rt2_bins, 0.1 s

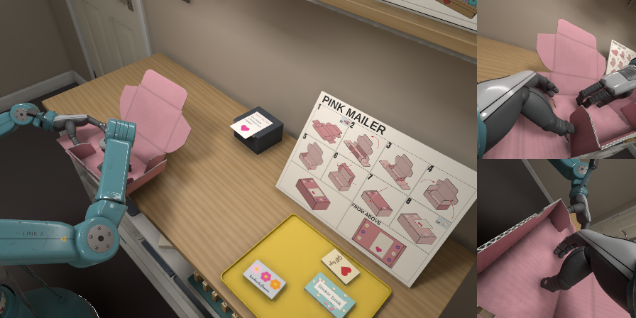R 512 -12 838, 18 2 -98, -7 100 1, 59, tips 14 9 124, 21 83 125, 4 84 126. L 496 109 852, 7 -87 -48, -100 -8 0, 74, tips 14 -2 125, 21 -91 125, 4 -90 125. Base. Camera 240 -815 1630, 49 51 -71, 72 -69 0

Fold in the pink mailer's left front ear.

0 128 128 128 128 128 128 97 128 128 128 128 128 128 128 128 128 125 120 127 128 127 124 62 128 128 128 128 128 128 128 128 128 128 128 128
